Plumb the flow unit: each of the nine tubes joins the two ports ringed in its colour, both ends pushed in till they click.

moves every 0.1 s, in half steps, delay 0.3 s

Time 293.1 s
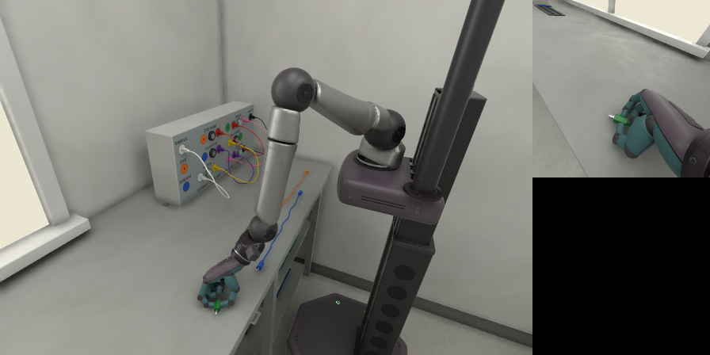C527 R478658367501590456400499495001t518535605i519558607m507544567r490540560l479539554e519527409

Rm500501498r499501499l500501499
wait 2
Rr500501499l500501499
hold
R503492502498500499500
R503466502491500498500r500502499e498478523
R502428504481502498500e499450552
R501382508470506500500t503523485i505477483e504420581
R502352517464514501500t503519488i505480486m500501498r500501498l500501499e518402593
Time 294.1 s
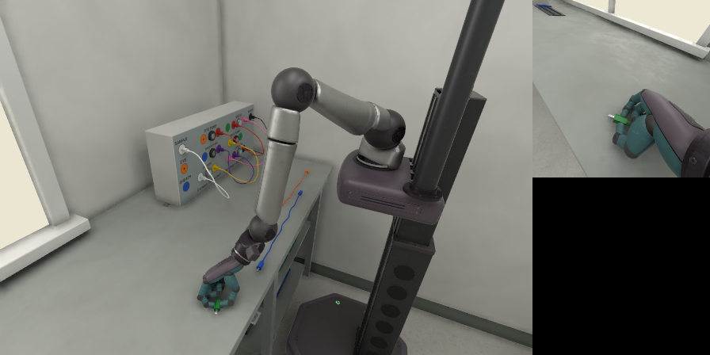C527 R478657367502590456400500495002t518535605i518558607m507545563r490542556l478542551e519527409

R505334526462524501500t502515491i504483490e536390589
R506330535462532501500i504483489r500500499e555386576
R508328543462540504500t502519488i504481487m500500501l500499500
R507330548465544506500t502522485i505479484r500500501
R507330548468546509500t503524483i506477482l501499501
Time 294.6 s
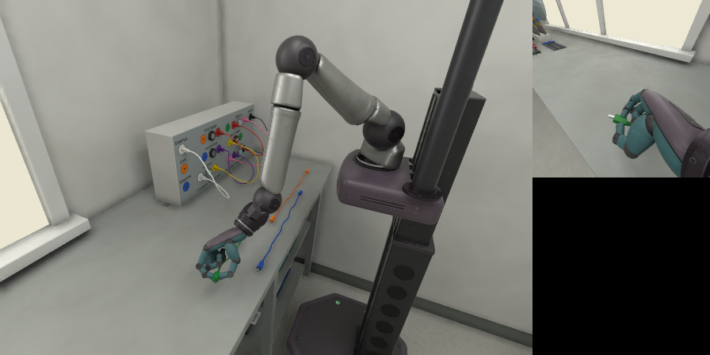C527 R478631369496578438400499505003t518534606i518558607m507546561r490544554l478543550e522511423

R506332549471548508500t504526481i506475480
R507332548473548510500
R506330549476548512500
R507330548478548513500
R507330548480548513500
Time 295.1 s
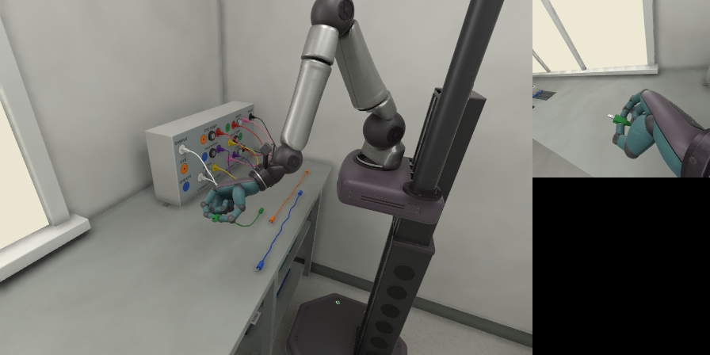C527 R477594378470561426407499537002t518535605i518558607m507546562r490544555l478542550e541488434

R507330548482548514500
R506330549485548514500
R505332554488550513500
R508354573488556509500
R510398603489562502500
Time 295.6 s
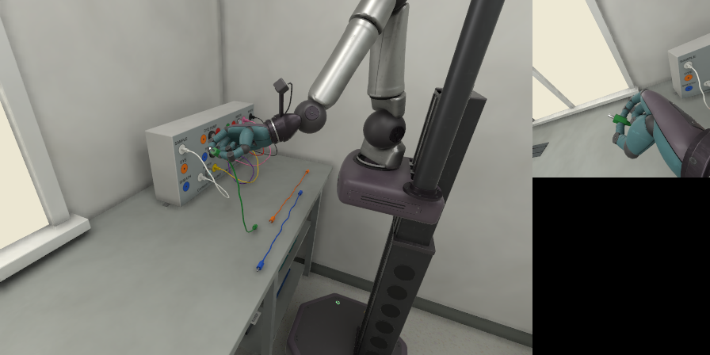C527 R477558389440545434426499567002t518535605i518558607m507546562r490544555l478542550e573473439

R513462630489562494500
R513530640491554486500
R511582638492544481500
R510610633491536478500t503525483i506475481
R512618631490532480500t502521486i505478484m500500499
